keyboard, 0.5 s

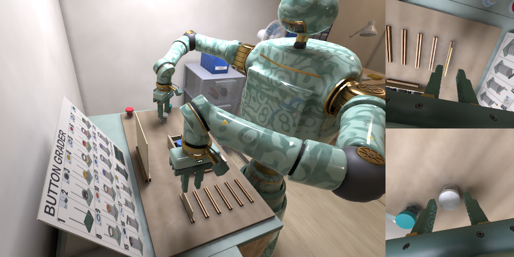R -96 487 856, 0 100 0, -38 0 -93, 49. L 33 422 369, 0 100 0, -92 0 -39, 26. Base. Camera 552, 5 55 83, 100 -9 0

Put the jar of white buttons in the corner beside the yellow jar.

R> f4
